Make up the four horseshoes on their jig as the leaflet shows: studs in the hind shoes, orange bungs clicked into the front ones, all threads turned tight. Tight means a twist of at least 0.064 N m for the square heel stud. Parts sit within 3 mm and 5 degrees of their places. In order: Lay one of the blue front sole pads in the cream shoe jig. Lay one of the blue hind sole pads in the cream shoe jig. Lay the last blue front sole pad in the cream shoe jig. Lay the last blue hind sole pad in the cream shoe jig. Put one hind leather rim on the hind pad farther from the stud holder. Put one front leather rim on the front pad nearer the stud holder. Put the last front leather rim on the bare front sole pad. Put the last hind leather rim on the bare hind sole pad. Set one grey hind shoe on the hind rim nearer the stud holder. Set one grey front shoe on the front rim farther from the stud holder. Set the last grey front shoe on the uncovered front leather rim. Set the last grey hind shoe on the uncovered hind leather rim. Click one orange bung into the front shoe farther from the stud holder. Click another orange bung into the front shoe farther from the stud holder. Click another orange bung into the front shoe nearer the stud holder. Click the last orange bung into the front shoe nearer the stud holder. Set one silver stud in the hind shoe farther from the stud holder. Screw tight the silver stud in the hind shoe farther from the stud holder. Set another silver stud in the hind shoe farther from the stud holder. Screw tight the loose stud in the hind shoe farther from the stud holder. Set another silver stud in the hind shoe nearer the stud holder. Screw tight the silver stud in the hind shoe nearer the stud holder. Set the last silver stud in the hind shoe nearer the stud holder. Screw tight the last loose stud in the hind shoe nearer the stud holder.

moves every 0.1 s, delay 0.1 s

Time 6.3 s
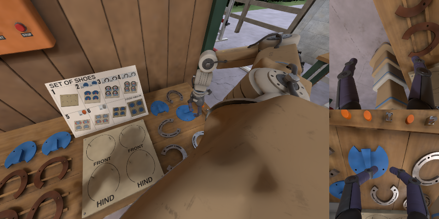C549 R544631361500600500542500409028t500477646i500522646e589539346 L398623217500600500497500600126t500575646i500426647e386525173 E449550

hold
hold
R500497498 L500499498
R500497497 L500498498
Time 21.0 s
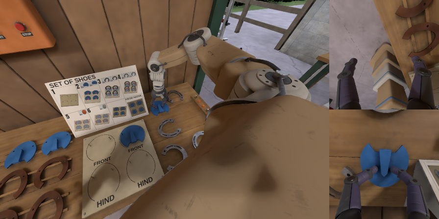C549 R494641382500600500408500460030t500477646i500523647e533540360 L398622216500600500497500600126t500575646i500426647e386525172 E449550

hold
Rt500504500i500495500
hold
Rt500504500i500494500
Rt500504500i500494500
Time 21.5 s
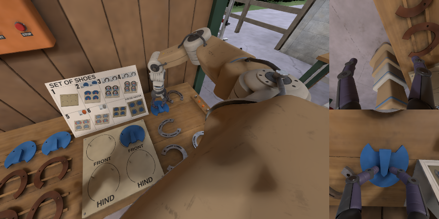C549 R493641382500600500408500460022t500480646i500518647e534540360 L398622216500600500497500600126t500575646i500426647e386525172 E449550

Rt500504500i500494500
Rt500504501i500494500
Rt500501500i500498499
Rt500515493i500477488
Rt500530483i500458471
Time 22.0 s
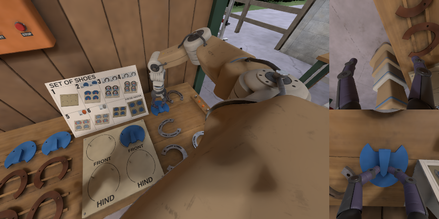C549 R493641382500600500408500460015t500483646i500515647e534540360 L398622216500600500497500600126t500575646i500426647e386525172 E449550

Rt500538473i500449455
Ri500450457
Rt500537475i500449457
Rt500536476
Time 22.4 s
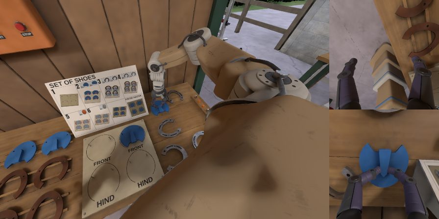C549 R494641382500600500408500460010t500486644i500513646e534540360 L398622216500600500497500600126t500575646i500426647e386525172 E449550

Rt500535476i500449456
hold
R501493499
R501483499
R502471494
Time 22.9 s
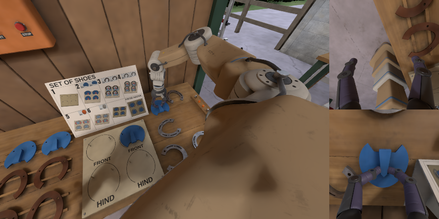C549 R494638382500600500408500460010t500486644i500513646e535539360 L398622216500600500497500600126t500575646i500426647e386525172 E449550

R504463485
R507468471e517480501
R508483455
R503494444
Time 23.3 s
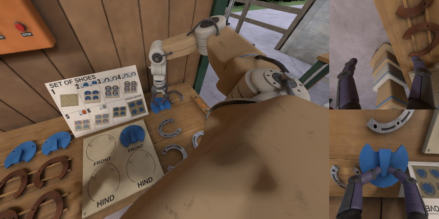C549 R496627370500600501408500460010t500486644i500513646e543532361 L398622216500600500497500600126t500575646i500426647e386525172 E449550

R494498442
R486499441
R483499442
R483499442e462501495
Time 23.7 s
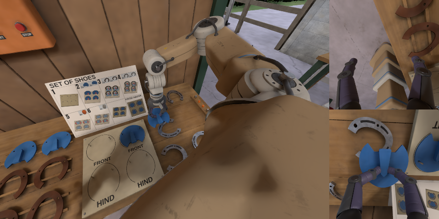C549 R491627345500600501408500460010t500486644i500513646e535533361 L398623216500600500497500600126t500575646i500426647e386525172 E449550

R483498442e456500491
R484498443e452502487
R483499443e448500481
R483499443e446496475
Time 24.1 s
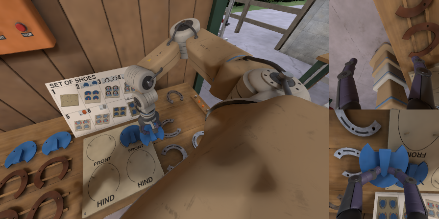C549 R485627323500600501408500460010t500486644i500513646e520533357 L398623216500600500497500600126t500575646i500426647e386525172 E449550

R484498444e447498469
R485499448e455502468
R487500454
R491501466
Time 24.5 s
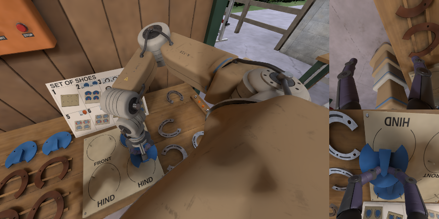C549 R477627297500600500408500460010t500486644i500513646e494533340 L398623216500600500497500600126t500575646i500426647e386525173 E449550

R495503479
R498504489
hold
hold
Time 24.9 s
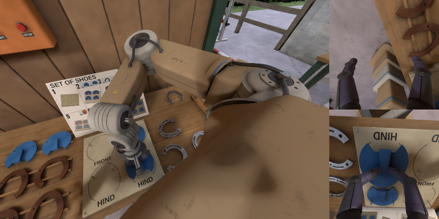C549 R475629291500600500408500460010t500486644i500513646e490535336 L398623216500600500497500600126t500575646i500426647e386525173 E449550

hold
R501499500
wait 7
R502499501
R502499502
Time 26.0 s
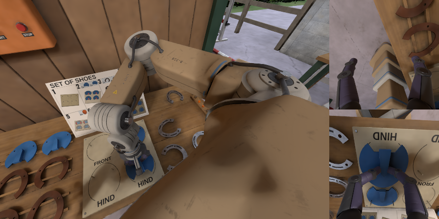C549 R475629291500600500408500460010t500486644i500513646e490535336 L398623216500600500497500600126t500575646i500426647e386525173 E449550

R502499501
hold
hold
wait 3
R502501500499500502500
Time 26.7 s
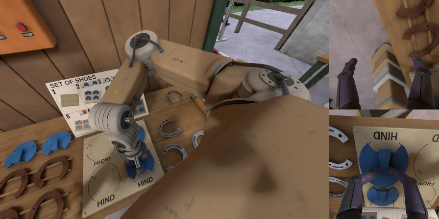C549 R475629292500600500408500460010t500486644i500513646e490536336 L398623216500600500497500600126t500575646i500426647e386525172 E449550

R502504500499499503500
R502507500
R501508500500500501500
R501510500
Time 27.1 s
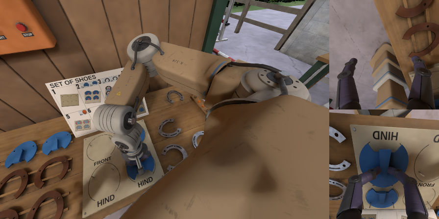C549 R475632291497600499409497460010t500486644i500513646e491538337 L398623216500600500497500600126t500575646i500426647e386525172 E449550

R501512500
R501511500
R502508500
R502503500
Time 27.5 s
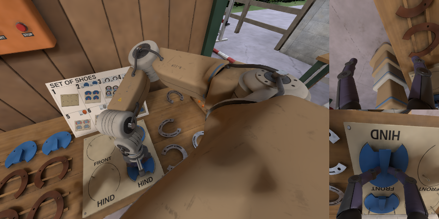C549 R475637291497600499408497460010t500486644i500513646e491543336 L398623216500600500497500600126t500575646i500426647e386525172 E449550

hold
R501499500
hold
Rt500528484i500457470
Rt500510496i500483493
Rt500499500i500501500
